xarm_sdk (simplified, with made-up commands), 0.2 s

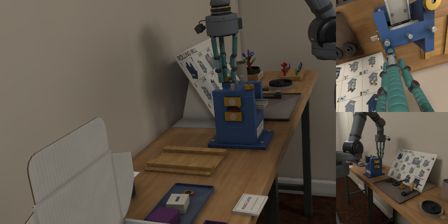R 489 54 199, -1 1 -100, -44 90 1, 31. Base. Camera 82 1393 511, 41 -87 -28, -91 -39 -12
arm.set_servo_cartesian([489.2, 54.4, 199.3, 179.3, -0.2, -153.7])
arm.set_gripper_position(205)
base.move(0.0, 0.0, 0.0)

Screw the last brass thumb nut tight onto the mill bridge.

arm.set_servo_cartesian([489.0, 54.6, 199.5, 179.3, -0.3, -153.7])
arm.set_gripper_position(275)
